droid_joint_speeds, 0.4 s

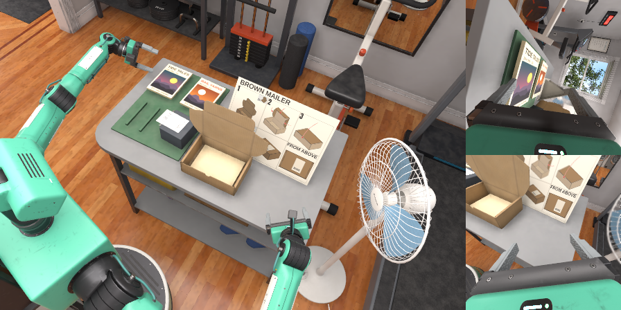R joints 22 68 -8 109 -89 56 -37, 617 -406 155, 66 51 -55, 72 -64 26, 110. L joints 68 43 -37 28 -58 79 6, 807 514 108, 55 -77 -31, 19 -25 95, 110. Torso joints 517. Base. Camera 107 -532 1192, 45 33 -83, 68 -73 7

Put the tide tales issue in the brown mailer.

[0.01, 0.00, -0.01, 0.00, 0.00, 0.00, 0.00, 0.00, -0.08, -0.07, 0.10, -0.12, 0.11, 0.01, -0.17, 0.00, 0.000, 0.000, 0.000, 0.000]
